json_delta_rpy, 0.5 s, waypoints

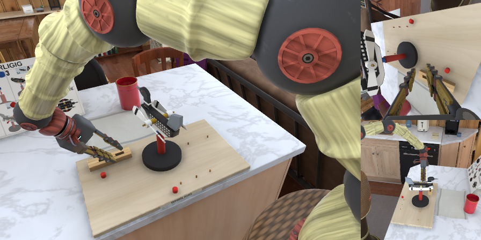R 645 200 126, 4 -58 -81, -5 81 -58, 31. Base. Camera 31 328 692, 67 -43 -60, -55 -84 -2

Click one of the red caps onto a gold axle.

{"arm": {"position": {"x": 13.9, "y": 46.3, "z": -46.9}, "rotation": {"roll": 35.6, "pitch": 1.9, "yaw": 0.9}}, "base": {"forward": -0.1, "left": 0.1, "turn_left": 0.0}}
